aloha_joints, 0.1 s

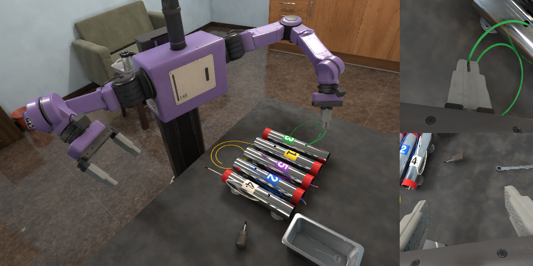R joints 100 111 109 124 93 86 -44, 411 -393 308, 58 40 -71, 57 -82 0, 94. L joints 111 81 62 112 80 65 -34, 511 321 91, 34 -32 -89, -69 -73 0, 2. Torso joints 696. Base. Camera 881 -415 737, -67 36 -65, 56 82 -13
[1.933, 1.419, 1.083, 1.959, 1.397, 1.129, -0.587, 0.02, 1.742, 1.936, 1.900, 2.156, 1.622, 1.498, -0.767, 1.00, 0.696, 0.000, 0.000, 0.000]

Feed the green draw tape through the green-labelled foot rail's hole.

[1.942, 1.395, 1.082, 1.958, 1.378, 1.171, -0.580, 0.00, 1.742, 1.936, 1.900, 2.156, 1.622, 1.498, -0.768, 1.00, 0.696, 0.000, 0.000, 0.000]
